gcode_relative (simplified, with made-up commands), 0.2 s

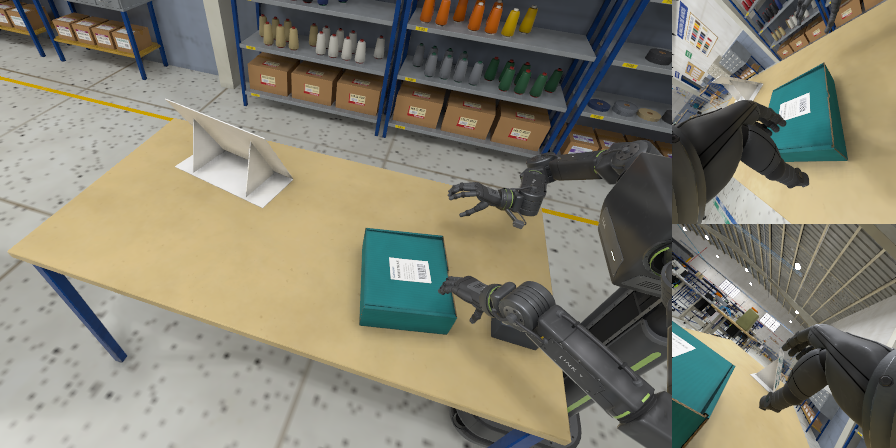R 485 -71 197, 77 18 -62, 60 14 79, 69, tips 12 -2 104, 17 80 105, 3 80 106, -11 81 102, -23 82 89. L 450 268 198, 6 -6 -100, -69 72 -9, 70, tips 12 2 104, 18 -81 106, 4 -80 105, -11 -81 102, -23 -81 89. Base. Camera 634 799 906, 16 -68 -72, -95 -30 7

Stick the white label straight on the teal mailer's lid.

T1 G91 G1 X-1.1 Y-0.7 Z0.2 A0.0 B0.0 C0.0 S69.7
